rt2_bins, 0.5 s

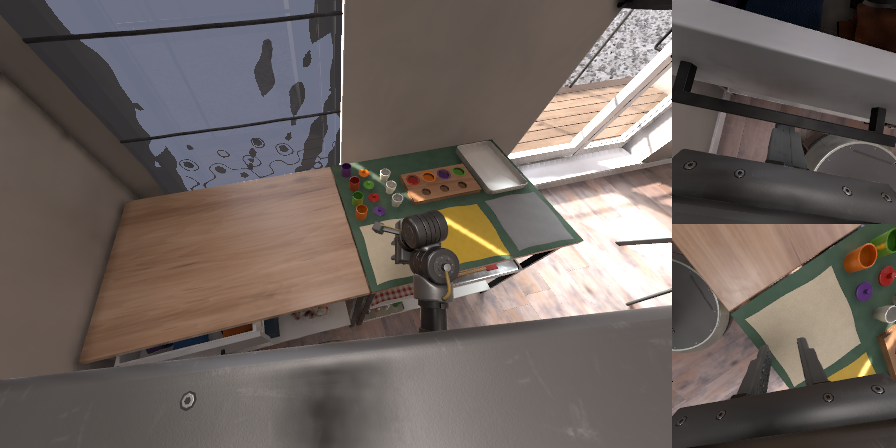R 419 -214 893, 24 4 -97, 95 -19 23, 34. L 180 451 613, 46 6 -89, 14 -99 0, 0. Base. Head -6 57. Camera 118 -7 1534, 54 -5 -84, -10 -99 0

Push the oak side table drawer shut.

0 128 128 128 128 128 128 177 156 131 128 128 128 128 254 128 128 128 128 128
